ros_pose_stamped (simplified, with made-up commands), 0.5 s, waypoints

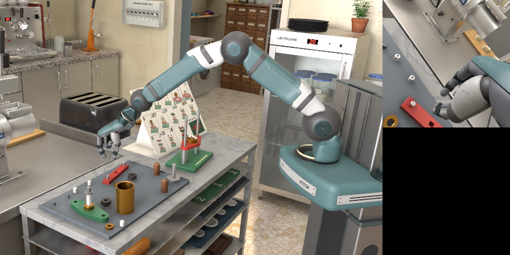R 671 -314 106, 0 0 -100, 88 -47 0, 8, tips 15 30 125, 15 63 126, 7 44 74. Base. Camera 754 992 670, -26 -91 -33, -96 26 6
pose: {position: {x: 0.6705, y: -0.3139, z: 0.1061}, orientation: {x: -0.859, y: -0.513, z: 0.002, w: 0.001}}
gripper: {position: 0.0082}
thumb: {thumb_x: 0.0149, thumb_y: 0.0302, thumb_z: 0.1246}
index: {index_x: 0.0154, index_y: 0.0632, index_z: 0.1256}
middle: {middle_x: 0.0067, middle_y: 0.0437, middle_z: 0.0743}
base: {forward: 0.0000, left: 0.0000, turn_left: 0.000}

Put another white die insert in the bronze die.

pose: {position: {x: 0.7392, y: -0.2820, z: 0.0665}, orientation: {x: -0.840, y: -0.543, z: -0.001, w: 0.000}}
gripper: {position: 0.0084}
thumb: {thumb_x: 0.0149, thumb_y: 0.0300, thumb_z: 0.1247}
index: {index_x: 0.0153, index_y: 0.0635, index_z: 0.1256}
middle: {middle_x: 0.0066, middle_y: 0.0437, middle_z: 0.0735}
base: {forward: 0.0001, left: 0.0000, turn_left: 0.000}
